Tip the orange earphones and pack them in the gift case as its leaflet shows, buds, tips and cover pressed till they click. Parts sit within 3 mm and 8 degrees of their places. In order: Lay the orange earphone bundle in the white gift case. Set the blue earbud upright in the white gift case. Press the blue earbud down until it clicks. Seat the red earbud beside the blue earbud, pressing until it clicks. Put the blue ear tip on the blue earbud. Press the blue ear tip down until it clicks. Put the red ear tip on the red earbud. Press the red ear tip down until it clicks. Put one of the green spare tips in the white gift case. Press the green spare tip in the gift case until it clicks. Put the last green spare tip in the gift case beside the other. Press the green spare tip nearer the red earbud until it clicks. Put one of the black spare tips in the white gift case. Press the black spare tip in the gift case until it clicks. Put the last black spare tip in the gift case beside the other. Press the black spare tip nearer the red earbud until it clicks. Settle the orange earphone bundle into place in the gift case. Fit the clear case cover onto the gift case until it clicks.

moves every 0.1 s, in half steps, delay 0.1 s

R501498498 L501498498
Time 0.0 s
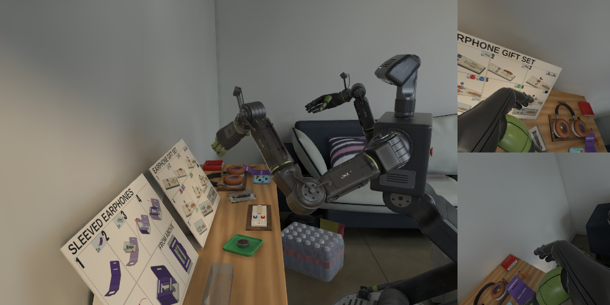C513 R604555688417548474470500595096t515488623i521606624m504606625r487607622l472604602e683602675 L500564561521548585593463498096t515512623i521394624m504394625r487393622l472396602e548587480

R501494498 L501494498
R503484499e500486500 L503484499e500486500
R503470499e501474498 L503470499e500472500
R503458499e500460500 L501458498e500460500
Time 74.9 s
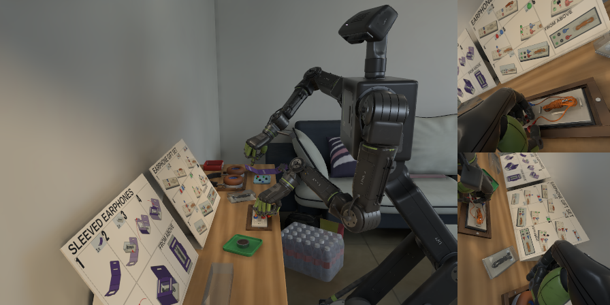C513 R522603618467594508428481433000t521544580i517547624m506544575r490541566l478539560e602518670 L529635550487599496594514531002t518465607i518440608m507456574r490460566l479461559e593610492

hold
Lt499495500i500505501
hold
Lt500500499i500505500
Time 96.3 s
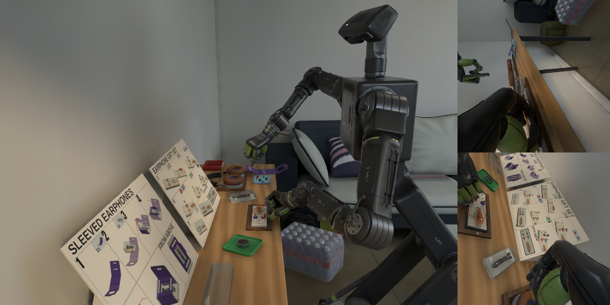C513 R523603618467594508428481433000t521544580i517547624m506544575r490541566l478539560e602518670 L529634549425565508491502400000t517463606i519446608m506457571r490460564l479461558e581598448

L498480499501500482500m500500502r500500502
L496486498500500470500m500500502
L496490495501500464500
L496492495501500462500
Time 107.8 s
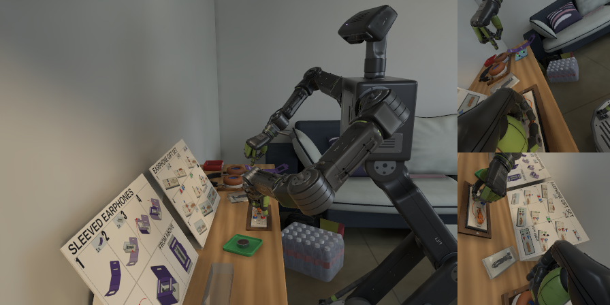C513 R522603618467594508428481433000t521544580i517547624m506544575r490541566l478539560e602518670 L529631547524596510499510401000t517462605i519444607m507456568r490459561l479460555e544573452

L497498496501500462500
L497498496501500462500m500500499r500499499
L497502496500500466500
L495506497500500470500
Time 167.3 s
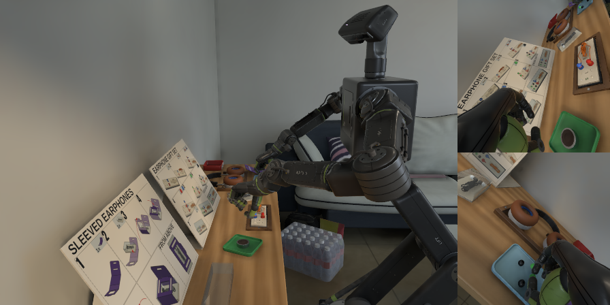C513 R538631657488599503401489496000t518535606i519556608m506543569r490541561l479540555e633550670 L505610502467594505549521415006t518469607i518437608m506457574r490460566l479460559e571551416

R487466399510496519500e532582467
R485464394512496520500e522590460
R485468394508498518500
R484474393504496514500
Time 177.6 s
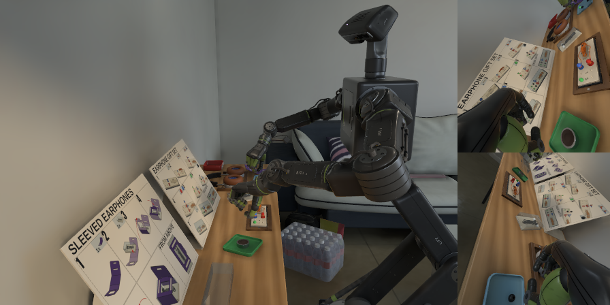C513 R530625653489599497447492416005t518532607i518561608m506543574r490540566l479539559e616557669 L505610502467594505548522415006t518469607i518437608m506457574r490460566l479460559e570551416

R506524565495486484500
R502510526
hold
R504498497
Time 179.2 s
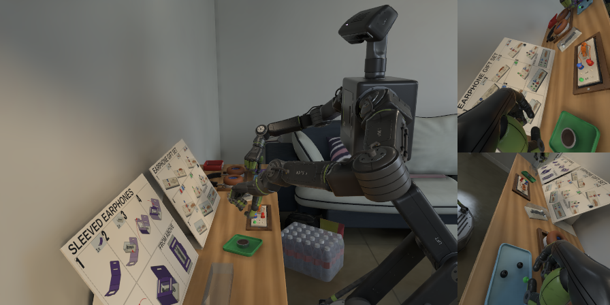C513 R530634660497600494452493413005t518532607i518561608m506543574r490540566l479539559e608564665 L505610502467594505549521415006t518469607i518437608m506457574r490460566l479460559e570551416

R502528496
R503512499
hold
hold
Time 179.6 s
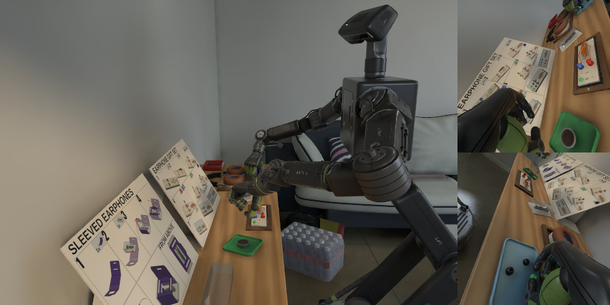C513 R530637660496600494452493413005t518533606i518561608m506543574r490540566l479539559e607566664 L505610502467594505549521415006t518469607i518437608m506457574r490460566l479460559e571551416

hold
hold
Ri499500499
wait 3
R501498498t500500501
R501494498
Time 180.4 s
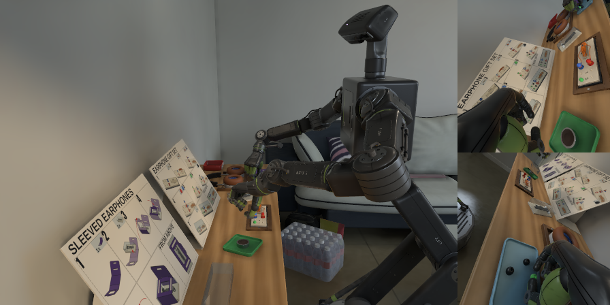C513 R530637660497600494452493413005t518533606i518561607m506543574r490540566l479539559e607566664 L505610502467594505549521415006t518469607i518437608m506457574r490460566l479460559e570551416

R500494500i500500501
R499496502
R500498500
R501500498
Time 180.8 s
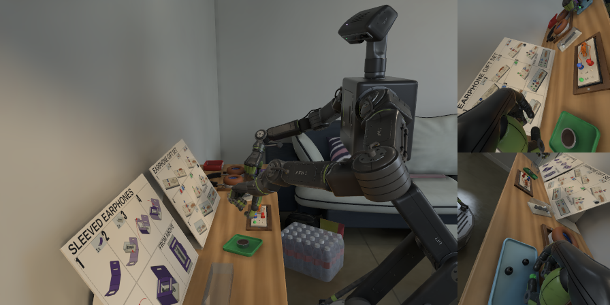C513 R530637660497600494452493413005t518533607i518561608m506543574r490540566l479539559e606566664 L505610502467594505549521415006t518469607i518437608m506457574r490460566l479460559e570551416

hold
hold
Rt500505500i501495500
hold
Ri500495500
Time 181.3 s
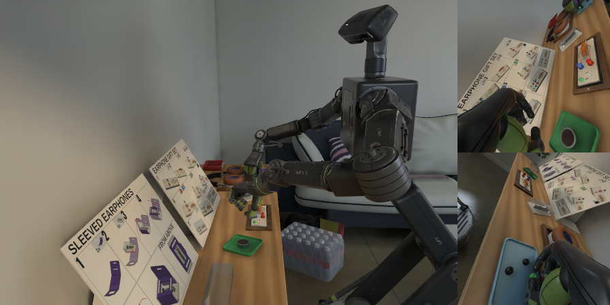C513 R530637660497600494452493413000t518536607i519558608m506543574r490540566l479539559e606566664 L505610502467594505549521415006t518469607i518437608m506457574r490460566l479460559e570551416

Rt500497500i500499500
Rt500499498i500498498m500500499r500500499l500500499
Rm500500497r500500498l500500498
Rt500502499i500497499r500500497l501500497
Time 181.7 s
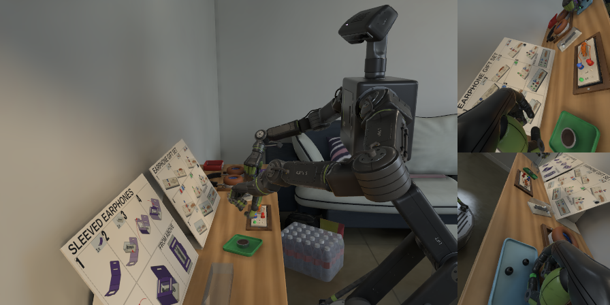C513 R530637660497600494452493413000t517535606i519556607m507544573r490540565l478539558e606566664 L505610502467594505549521415006t518469607i518437608m506457574r490460566l479460559e570551416

Rm500500497r500500497
Rm500500497l500501498
Rr500501498
hold
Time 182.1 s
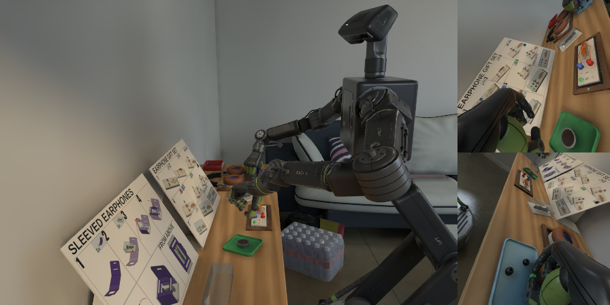C513 R530637660497600494452493413000t517535606i519556608m507544569r491540561l478540555e606566664 L505610502467594505549521415006t518469607i518437608m506457574r490460566l479460559e570551416

Rt500502499
hold
R503486499
R501472494
R501464462504508509500e537470520
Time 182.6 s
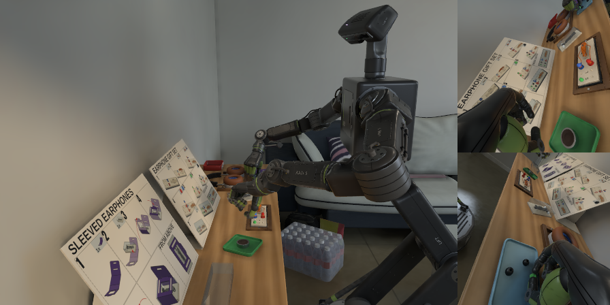C513 R530636660497600494452493413000t517535606i519556608m507544569r491541561l478540555e607565665 L505610502467594505549521415006t518469607i518437608m506457574r490460566l479460559e570551416

R499464422508514518500e562460525
R503462399508518523500e558456523
R500460395508518523500
R499464402506516522500
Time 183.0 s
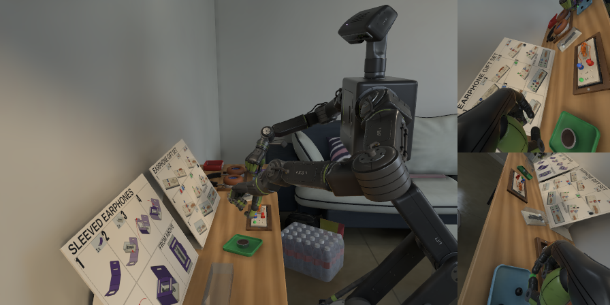C513 R529628644485599501444492418000t517535606i519556608m507544569r491541561l478540555e619556670 L505610502467594505548521415006t518469607i518437608m506457574r490460566l479460559e571551416

R499470410505514521500
R502474414502514517500
R501480407498514512500
R499484402494516511500
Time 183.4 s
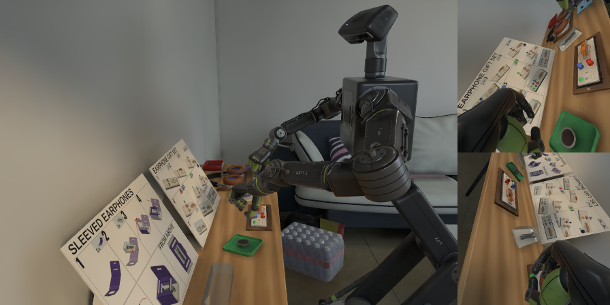C513 R528623625472596508436487424000t517535606i519555608m507544569r491541561l478540555e620555670 L505610502467594505549521415006t518469607i518437608m506457574r490460566l479460559e570551416

R499490399490516506500
R497494398485518503500
R495498397483518502500
R495498397483518502500
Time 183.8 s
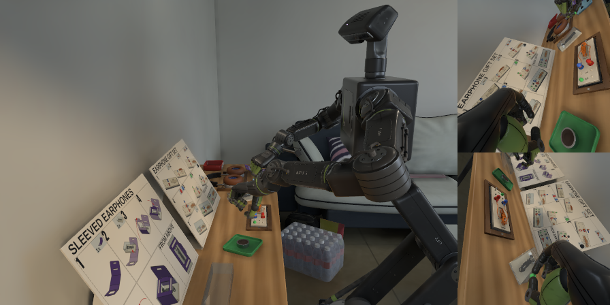C513 R528621603469595503428479434000t517535606i519556608m507544569r491541561l478540555e618572662 L505610502467594505549521415006t518469607i518437608m506457574r490460566l479460559e570551416

R495498397484516500500
R497500398484516500500
R498502396485516499500
R496504395489518496500
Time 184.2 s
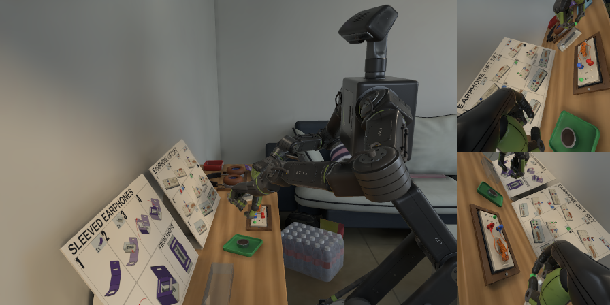C513 R526621580469595496420472447000t517535606i519556608m507544569r491541561l478540555e615592644 L505610502467594505549521415006t518469607i518437608m506457574r490460566l479460559e570551416

R494510394495518488500
R493514396499518481500
R492512395500518479500
R493512396501518478500e438524388
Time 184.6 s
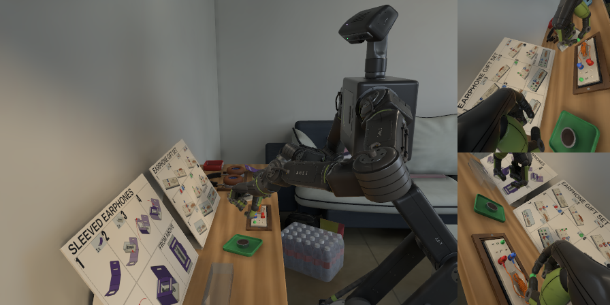C513 R525624557479598496411479460000t517535606i519556608m507544569r491541561l478540555e606606618 L505610502467594505549521415006t518469607i518437608m506457574r490460566l479460559e570551416

R494512394501520478500e432508399
R495514406501518482500
R498524446500510488500
R501530485
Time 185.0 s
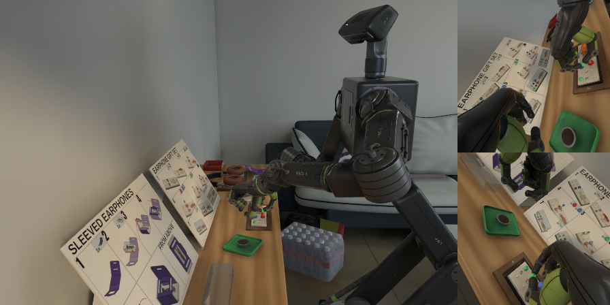C513 R524627535493600498404493472000t517535606i519556608m507544569r491541561l478540555e597607599 L505610502467594505549522415006t518469607i518437608m506457574r490460566l479460559e570551416

R503522504
hold
hold
hold
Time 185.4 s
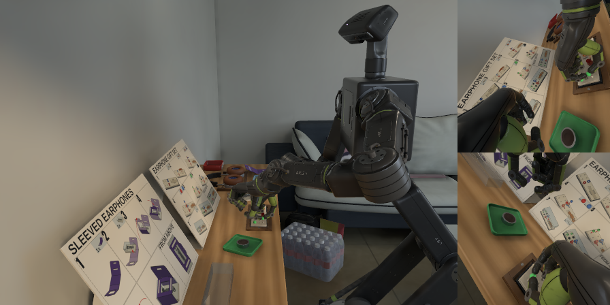C513 R524631535494600498404494472000t517535606i519556608m507544569r491541561l478540555e598607600 L505610502467594505548522415006t518469607i518437608m506457574r490460566l479460559e570551416

hold
R502498501
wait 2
R501498503i501497498
R503498504
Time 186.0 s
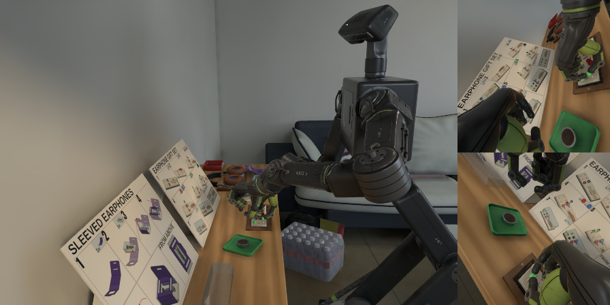C513 R524631535494600498404494472000t517535606i519556608m507544569r491541561l478540555e598607600 L505610502467594505549522415006t518469607i518437608m506457574r490460566l479460559e570551416

hold
hold
R501498503
R501502503
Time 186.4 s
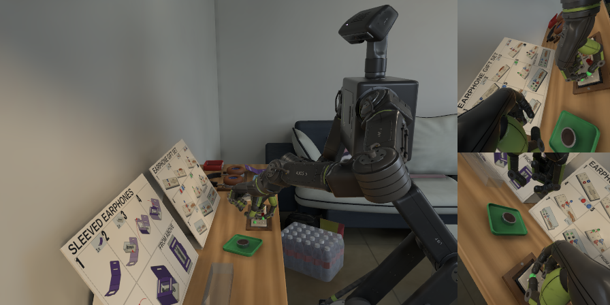C513 R524631535494600498404494472000t517535606i519556608m507544569r491541561l478540555e598607600 L505610502467594505549522415006t518469607i518437608m506457574r490460566l479460559e570551416

R503506504
R504506502
R504506502
R502506501
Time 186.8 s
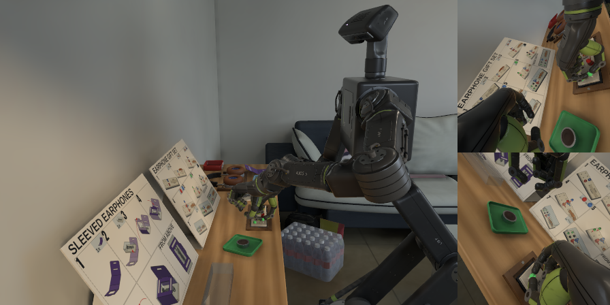C513 R524633536494600498404494472000t517535606i519556608m507544569r491541561l478540555e598607600 L505610502467594505549522415006t518469607i518437608m506457574r490460566l479460559e570551416

R502506501
R502504501
R502504501
R502504501
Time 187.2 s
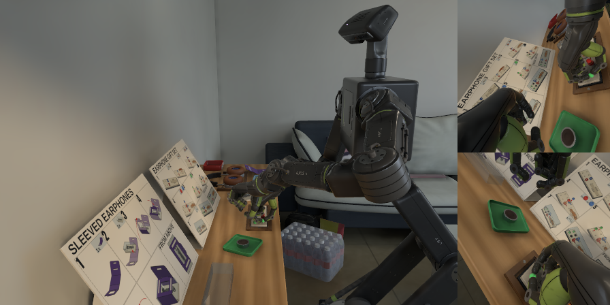C513 R524634536494600498404494472000t517535606i519555607m507544569r491541561l478540555e599607600 L505610502467594505549522415006t518469607i518437608m506457574r490460566l479460559e570551416

hold
hold
hold
hold
Rt501501500i500499500
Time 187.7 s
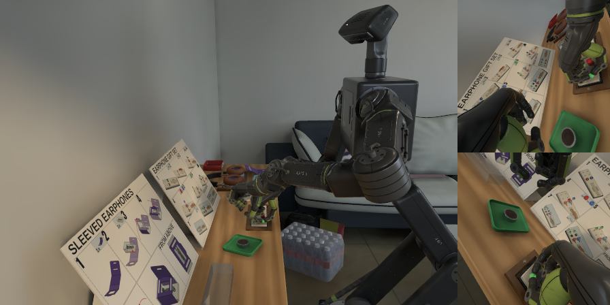C513 R524634536494600498404494472000t517535606i519555607m507544569r491541561l478540555e599607600 L505610502467594505549522415006t518469607i518437608m506457574r490460566l479460559e570551416

Rt499500500i500499500
Rt500498500i500502500
Rt500495500i500505499
Rt500495501
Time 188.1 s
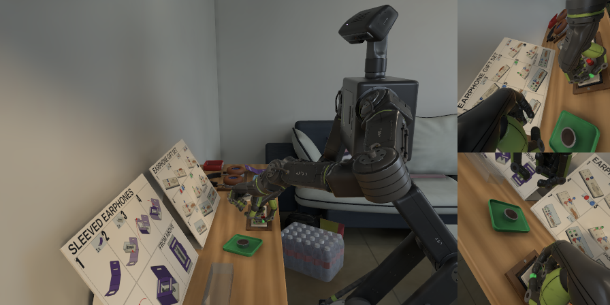C513 R524634536494600498404494472003t517532606i519558607m507544569r491541561l478540555e599607600 L505610502467594505549522415006t518469607i518437608m506457574r490460566l479460559e570551416

Rt500499500i499504500m500500501r500500501l500500501
Ri499503501m500500503r500500502l500500502
Rm500500504r500499503l501499503
R504490502m500500504r500500502
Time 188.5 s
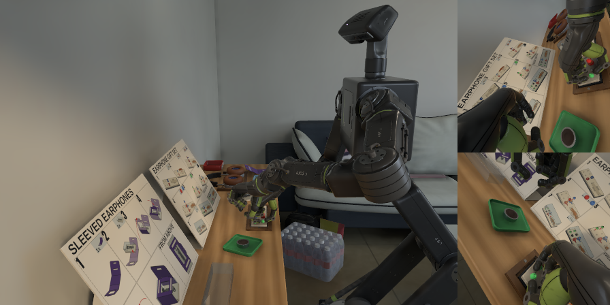C513 R524635536494600498404494472007t517531606i518562607m507543571r491540563l479540557e599607600 L505610502467594505549522415006t518469607i518437608m506457574r490460566l479460559e570551416

R505476503r500500502l500500502
R512474502r499500502l500500501
R526486503
R528496504r500500501
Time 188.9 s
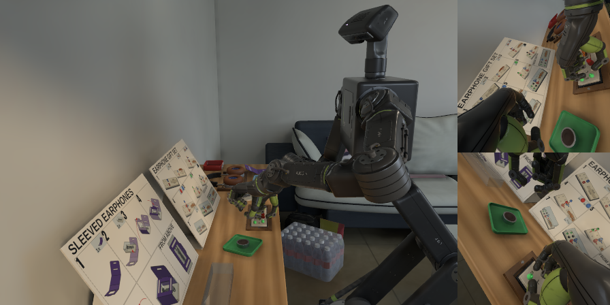C513 R527631536494600498404493472007t517531606i518563608m507543574r490540566l479539559e600608601 L505610502467594505549522415006t518469607i518437608m506457574r490460566l479460559e570551416

R516498504
Rm500500501
hold
hold
R502506501
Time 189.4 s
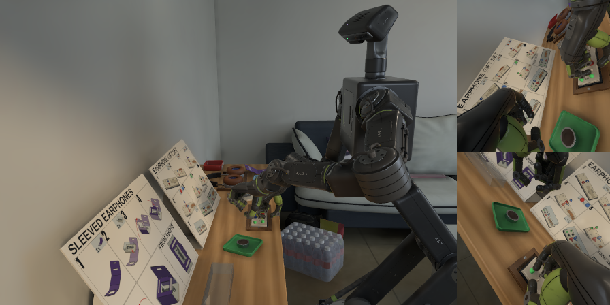C513 R529631536494600498404494472007t517531606i518563608m507543574r490540566l479539559e601608601 L505610502467594505549522415006t518469607i518437608m506457574r490460566l479460559e570551416

R501514503
R501516503
R501512503
R502514505i499501501
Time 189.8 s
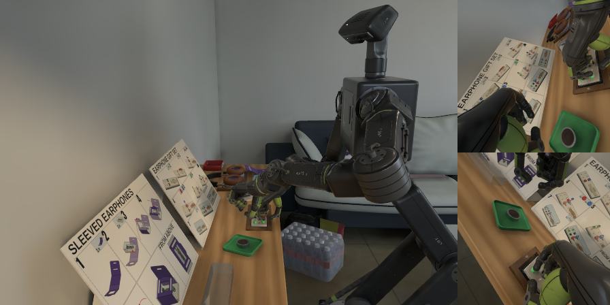C513 R529633536494600498404493472006t517531606i518562607m507543574r490540566l479539559e602608602 L505610502467594505549522415006t518469607i518437608m506457574r490460566l479460559e570551416

R503514506
R503514506i499501502
R503512506
Ri499502504
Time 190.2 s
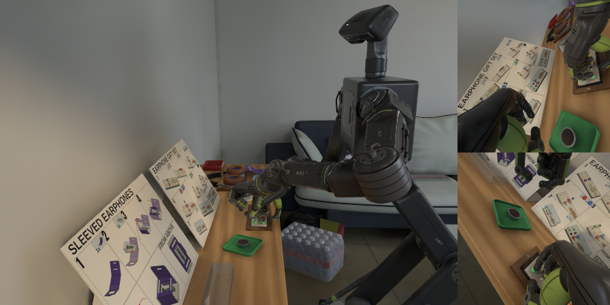C513 R529634536493600497404492472006t517531606i518562606m507543574r490540566l479539559e603608602 L505610502467594505549522415006t518469607i518437608m506457574r490460566l479460559e570551416

hold
hold
Ri499503504
hold
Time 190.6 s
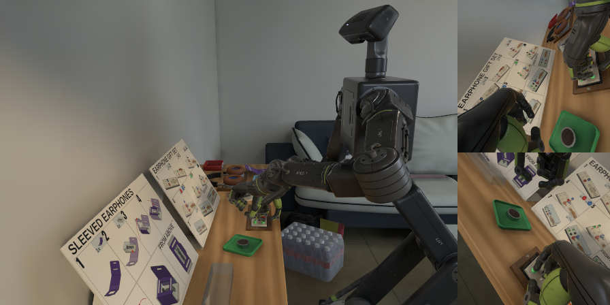C513 R529634536493600497404492472006t517531606i518562606m507543574r490540566l479539559e603608602 L505610502467594505549522415006t518469607i518437608m506457574r490460566l479460559e570551416

Ri499503505
R502514508
R502518508
R503520511i498504504
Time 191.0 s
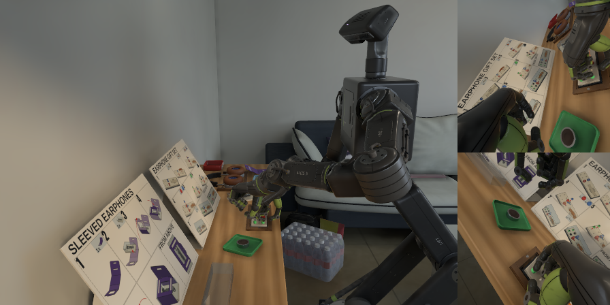C513 R528634536492600497404492472006t517531606i518561607m507543574r490540566l479539559e603608602 L505610502467594505548522415006t518469607i518437608m506457574r490460566l479460559e570551416

Ri498505505
hold
Ri498505505
hold
Ri498506505
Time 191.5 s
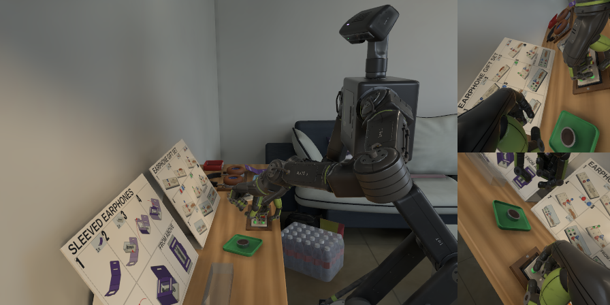C513 R529634536492600497404491472006t517531606i518561607m507543574r490540566l479539559e603608602 L505610502467594505549522415006t518469607i518437608m506457574r490460566l479460559e570551416

hold
R501512510t501501500i500501502
R501494510t501502499i500499500m500500497r500500498l500500498e491498504
R504476523502498501500i500498500r500500497
R509460550501492510500t500502500i500498499m500500497l500500497
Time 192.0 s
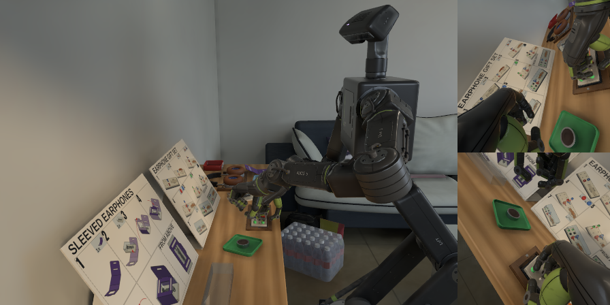C513 R529633538493600498404493472005t518533605i518561608m507543573r490540565l479539558e602608604 L505610502467594505548522415006t518469607i518437608m506457574r490460566l479460559e570551416

R514456578500486516500t500500501i500500501m500500502r500500502l500500502
R516460596499482518500i500501501r500500502l500500502
R515464602500482521500r500500502
R515466602499482522500
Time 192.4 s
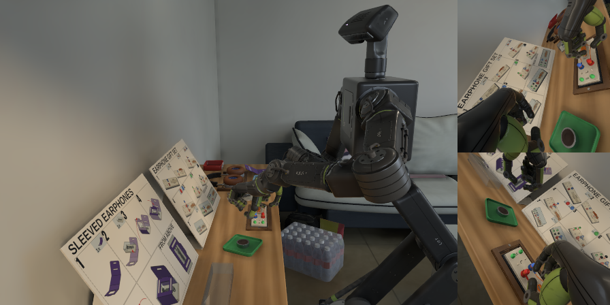C513 R531624555481598497409482462004t518533606i518561608m507543574r490540565l478539559e609603626 L505610502467594505548522415006t518469607i518437608m506457574r490460566l479460559e570551416

R515468602501480519500
R516474604504480514500
R513482605509482509500e531402613
R513492605514482503500
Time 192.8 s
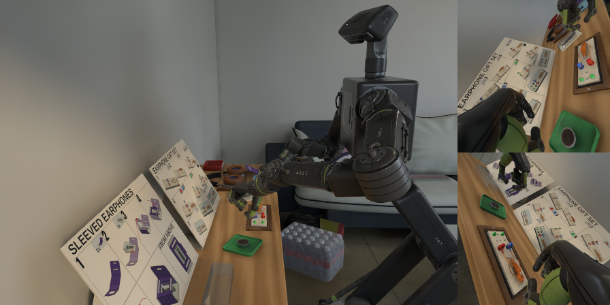C513 R533618577470595495419472449005t518533606i518561608m507543574r490540566l478539559e618586652 L505610502467594505549522415006t518469607i518437608m506457574r490460566l479460559e571551416

R511496604516482500500
R511498604517484498500
R513498605517484498500
R513500605517482498500
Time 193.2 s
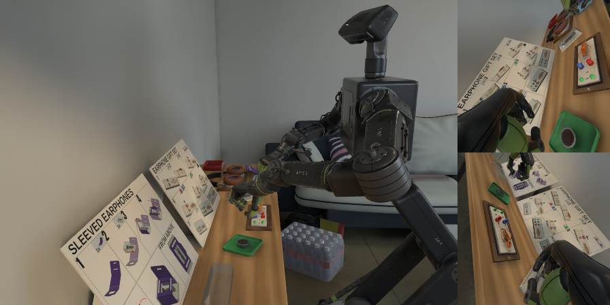C513 R536618600470595503427478436005t518533606i518561608m507543574r490540566l478539559e623561668 L505610502467594505549522415006t518469607i518437608m506457574r490460566l479460559e571551416

R511502600515484497500
R508504589511486497500
R509506580506486494500
R506508572503488490500
